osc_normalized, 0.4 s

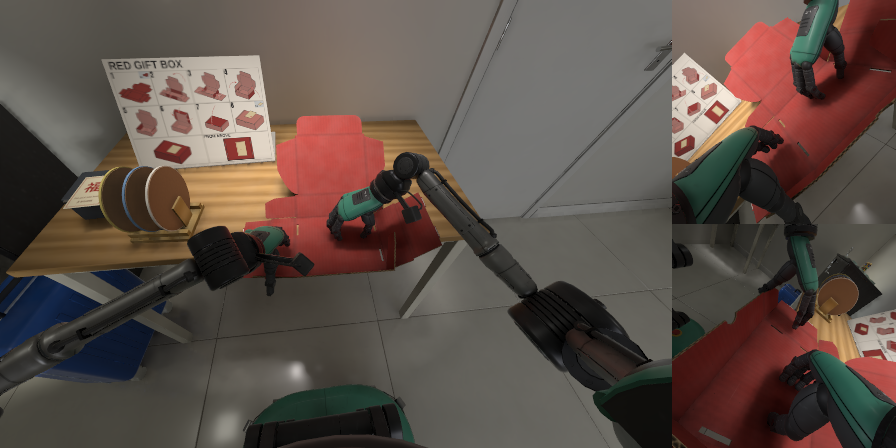R 497 -100 777, 0 0 -100, 7 100 0, 46, tips 15 16 124, 21 76 125, 4 79 125, -13 78 122, -28 80 109. L 423 76 794, 0 1 -100, -97 23 0, 96, tips 15 14 122, 21 -106 124, 4 -106 125, -12 -106 122, -28 -105 102. Base. Camera 155 -10 1246, 63 -9 -77, -12 -99 2

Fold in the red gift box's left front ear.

[0.003, -0.001, -0.002, 0.000, 0.000, 0.000, -0.07, 0.000, 0.000, 0.000, 0.000, 0.000, 0.000, 0.003, -0.007, 0.002, 0.000, 0.000, 0.000, 0.000, 0.000, 0.000, 0.287, -0.065, 0.104, -0.006, 0.000, -0.005, -1.00, -0.003, -0.007, 0.006, 0.000, 0.000, 0.000, 0.000, 0.000, 0.000, 0.000, 0.000, 0.000, 0.000, 0.000, 0.000, 0.000, 0.000, 0.000]
